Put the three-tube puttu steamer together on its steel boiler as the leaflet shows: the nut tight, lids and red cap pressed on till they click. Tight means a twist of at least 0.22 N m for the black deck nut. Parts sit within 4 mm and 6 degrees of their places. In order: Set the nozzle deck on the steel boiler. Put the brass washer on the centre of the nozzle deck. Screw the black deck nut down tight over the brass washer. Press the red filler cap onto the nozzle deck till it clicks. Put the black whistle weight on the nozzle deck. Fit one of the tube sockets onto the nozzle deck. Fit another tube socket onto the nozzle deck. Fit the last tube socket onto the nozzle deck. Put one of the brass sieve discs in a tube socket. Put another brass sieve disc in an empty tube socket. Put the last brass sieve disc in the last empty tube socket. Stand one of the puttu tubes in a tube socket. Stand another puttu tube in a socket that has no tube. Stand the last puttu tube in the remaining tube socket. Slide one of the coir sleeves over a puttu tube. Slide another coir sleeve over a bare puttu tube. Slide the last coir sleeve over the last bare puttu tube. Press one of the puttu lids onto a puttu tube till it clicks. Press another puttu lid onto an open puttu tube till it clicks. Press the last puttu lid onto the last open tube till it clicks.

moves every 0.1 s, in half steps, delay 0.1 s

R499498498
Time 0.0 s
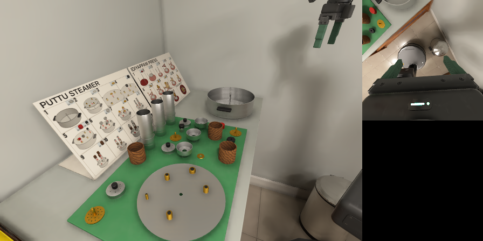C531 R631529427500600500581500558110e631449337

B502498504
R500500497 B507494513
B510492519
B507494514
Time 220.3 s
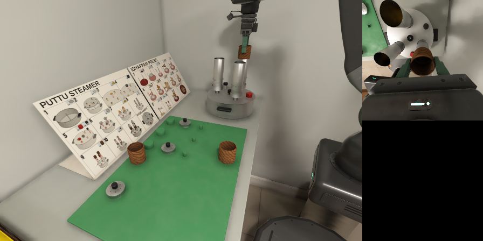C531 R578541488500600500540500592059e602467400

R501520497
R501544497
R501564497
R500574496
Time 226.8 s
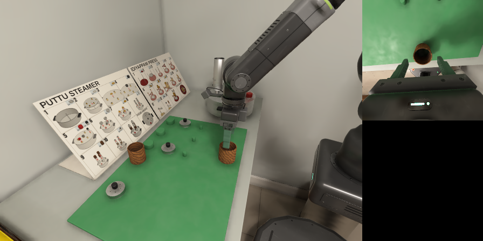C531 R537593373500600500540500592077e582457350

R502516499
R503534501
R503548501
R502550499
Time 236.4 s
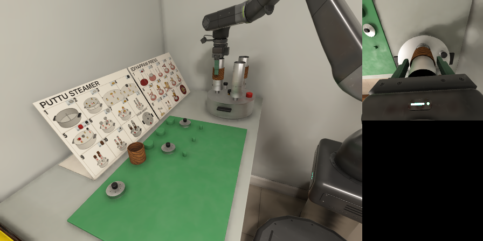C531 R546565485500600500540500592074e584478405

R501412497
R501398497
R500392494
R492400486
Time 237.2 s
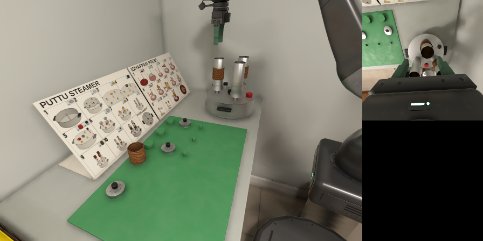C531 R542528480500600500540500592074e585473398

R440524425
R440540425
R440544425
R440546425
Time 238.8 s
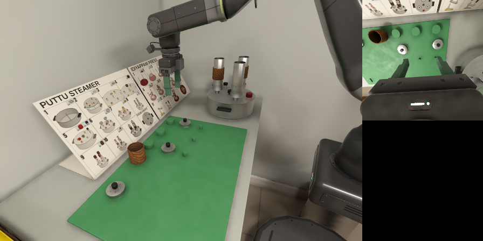C531 R490564417501600500540500592074e561474369

R441546426
R442546428
R442546428
R441546426
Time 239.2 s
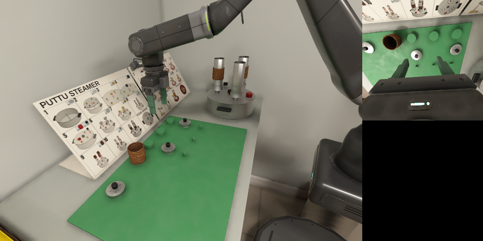C531 R474576399501600500540500592074e552482362

R441546426
R445544431
R451540440
R462534453
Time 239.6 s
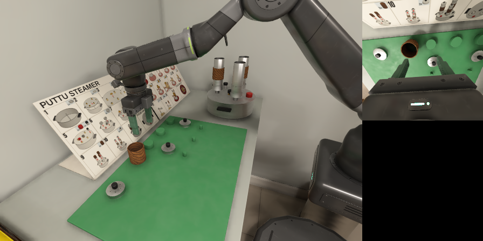C531 R462585385501600500540500592074e542492355

R477526468
R490516485
R498506494
hold
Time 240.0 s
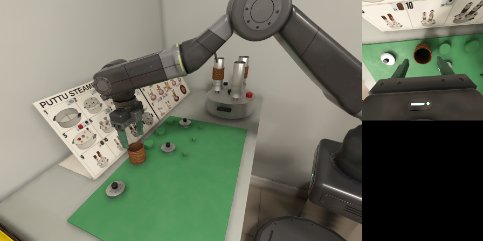C531 R454593375501600500540500592074e537499351

hold
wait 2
R503498503
R504498505
hold
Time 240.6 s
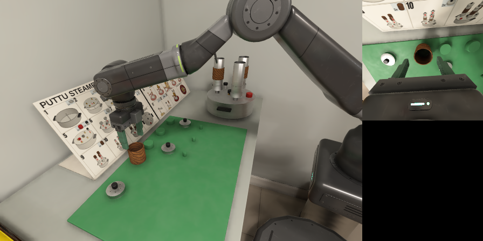C531 R454593375500600500540500592074e537499351

hold
hold
R504514500
R506534500
R504548500
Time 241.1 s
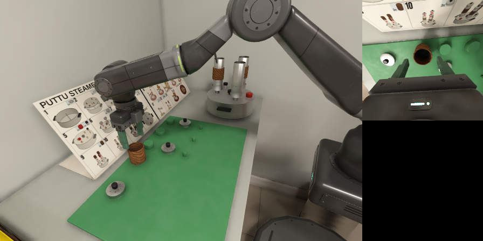C531 R455594376500600500540500592074e536499352

R502548499
R502538499
R504526500
R503510501
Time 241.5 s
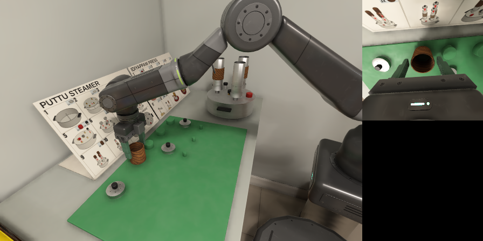C531 R455605376501600500540500592074e534504352

R503502501
hold
R503498501500500500460
R502498499500500500460
R502498499500500500460
hold
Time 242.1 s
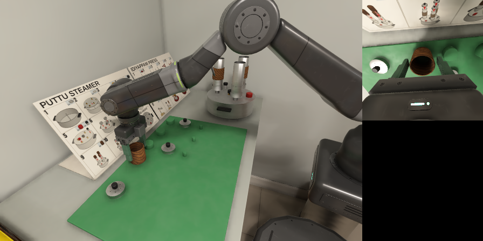C531 R455606376500600500540500592074e533504352

R503498501501500502460
R503498501501500502490
R503498501500500500490
R503498501500500500490
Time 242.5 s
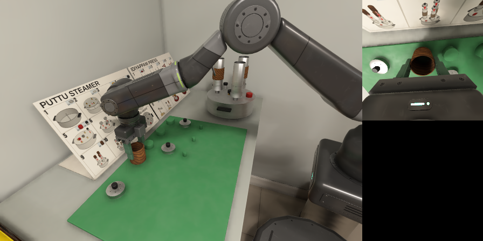C531 R455606376500600500540500592058e534504352

hold
hold
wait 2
R502476499
R504450500
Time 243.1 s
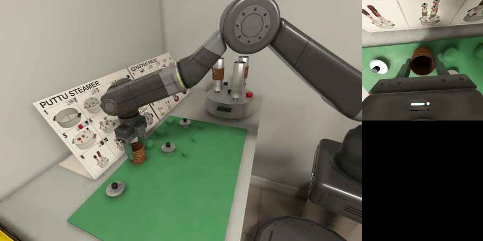C531 R455606376500600500540500592058e534504352

R513424506
R523410515
R536406527
R548416535501500502500
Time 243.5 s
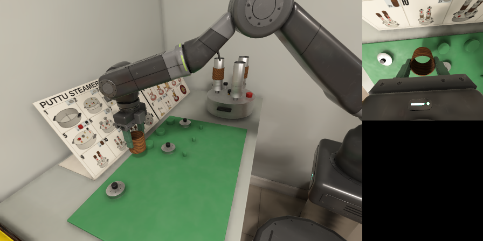C531 R457592377500600500540500592058e539495352

R562430544
R572442551501500502500
R576454556
R580460557501500502500
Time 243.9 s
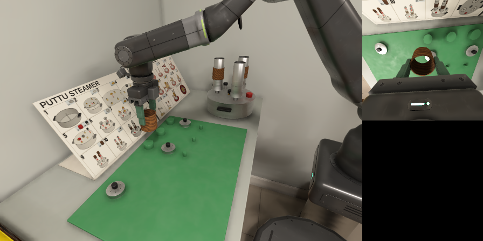C531 R470576387498600501540500592058e551481356

R581460558
R581460558503500501500
R581462558503500501500
R580462557501500502500
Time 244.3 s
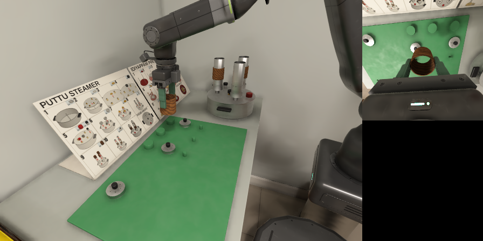C531 R487567400496600502540500592058e564470361

R580460557501500502500
R578460557501500502500
R578462557501500504500
R580462557
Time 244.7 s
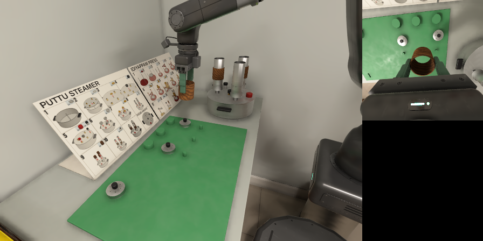C531 R504559413494600502540500592058e578462364

R580462557503500501500
R578462557503500501500
R580462557503500501500
R580460557
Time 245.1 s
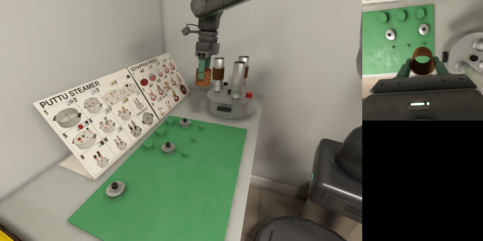C531 R522551425492600503539500592058e590457366

R580462557501500502500
R578462557501500502500
R578462555503500501500
R578462555503500501500
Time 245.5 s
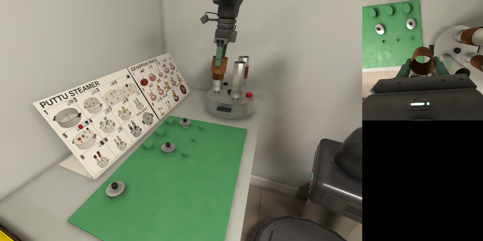C531 R539543438490599504539501592058e600454368

R579460555501500504500
R578462555
R571466549503500501500
R559472541
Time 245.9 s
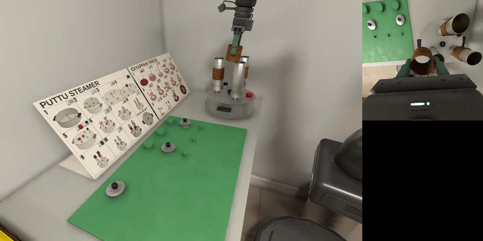C531 R555535449488599504539501592058e607452370

R541484527
R526498516500500500500
R511502506
hold
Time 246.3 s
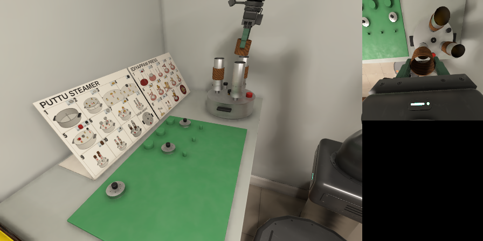C531 R566531458488599505539500592058e609452372

hold
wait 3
R500500496
R500500494
hold
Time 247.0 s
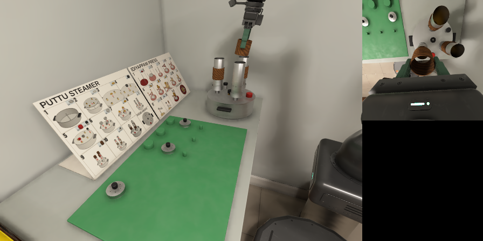C531 R566531458488599505539500592058e609452372

hold
hold
R501516497
R501534497
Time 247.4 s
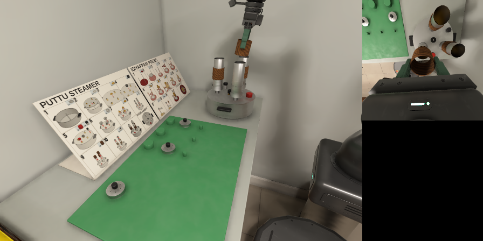C531 R566532458488599505539500592058e609452372

R501536497
R501526497
R497514499
R494504500
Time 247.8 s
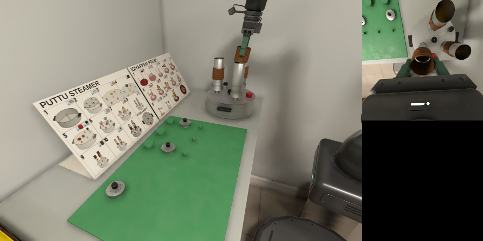C531 R566539458488599505539500592058e608453373

R494504500498500494500
R496506500496500489500
R497508499494500485500
R500508500493502483500
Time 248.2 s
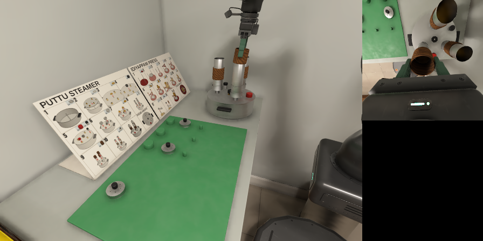C531 R565540458493600503539500592058e606454375

R499504498496500489500
hold
R503498497500500500500
hold
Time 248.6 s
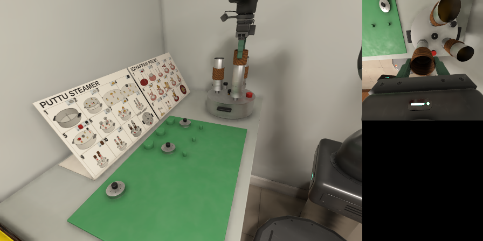C531 R565541459500600500539500592058e603456378

hold
hold
R501518497
R501542497
R499564498
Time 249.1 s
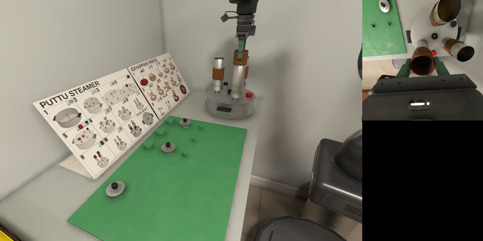C531 R565543459500600500539500592058e603456379

R501576497
R501572497
R501560497
R501542497
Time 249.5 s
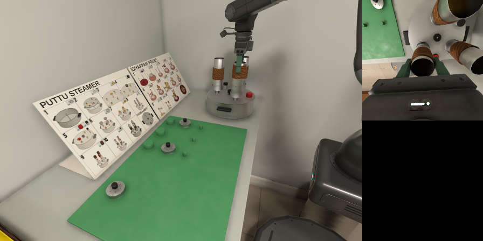C531 R565559459500600500539500592058e599459383

R501526497
R501512497
hold
hold
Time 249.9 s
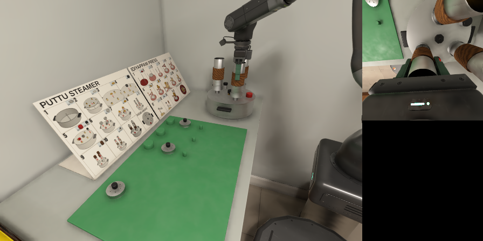C531 R565566459500600500539500592058e598460385

R501498497500500500516
hold
hold
hold
R501494497
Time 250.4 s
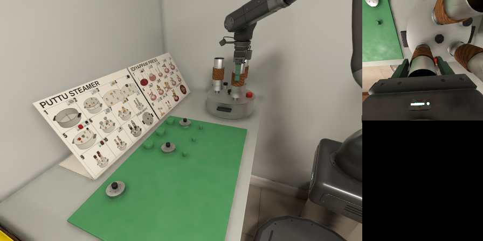C531 R565566458500600500539500592074e598460385

R501476497
R501454497
R501428497
R499410498
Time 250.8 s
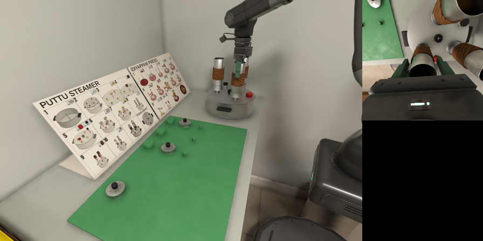C531 R565562459500600500539500592074e599459384

R497404497
R491410495500500500496
R479432491
R468462485500500500492
